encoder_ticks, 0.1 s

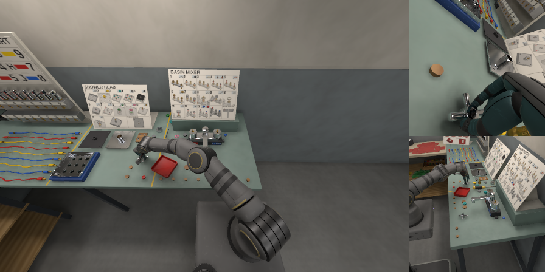R joints -34 79 45 46 -57 31 14, 444 528 822, 0 0 -100, 51 86 0, 10, tips 13 22 104, 13 52 105, 5 37 60. Torso joints 559. Base. Head 0 50. Camera 17 160 1527, 64 0 -77, 0 -100 0
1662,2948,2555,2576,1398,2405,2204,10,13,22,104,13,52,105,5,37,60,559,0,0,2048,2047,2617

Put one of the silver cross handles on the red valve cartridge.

1662,2948,2555,2576,1399,2405,2204,0,14,34,101,15,43,102,5,37,57,559,0,0,2048,2047,2617
